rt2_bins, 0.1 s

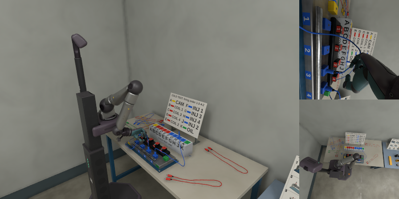R 223 -285 151, 46 -70 -54, 87 49 10, 13, tips 17 27 106, 17 66 107, 6 44 74, -10 40 66, -21 39 59. Base. Camera -486 -1314 903, 56 76 -32, 79 -61 -4

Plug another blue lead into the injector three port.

0 133 127 140 143 129 127 221 128 129 129 128 128 128 128 128 128 128 128 128 128 128 128 128 128 128
